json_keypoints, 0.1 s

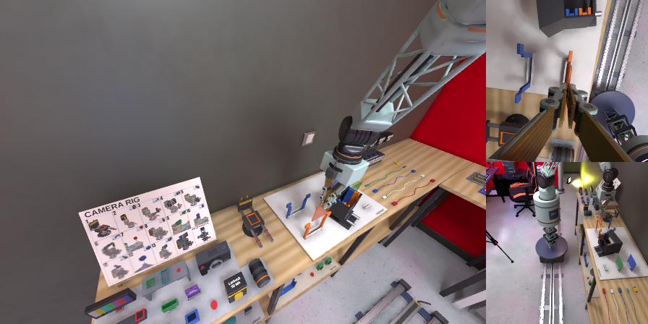R 639 190 246, 0 0 -100, -52 -85 0, 2. Base. Camera 55 254 815, 69 41 -60, 51 -86 0
{"arm": {"points": [639.6, 190.3, 366.2, 645.0, 199.8, 246.1, 633.3, 180.7, 246.2]}, "base": [0.0, 0.0, 0.000]}

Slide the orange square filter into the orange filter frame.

{"arm": {"points": [639.5, 190.5, 361.6, 644.4, 198.9, 241.5, 634.0, 181.9, 241.6]}}
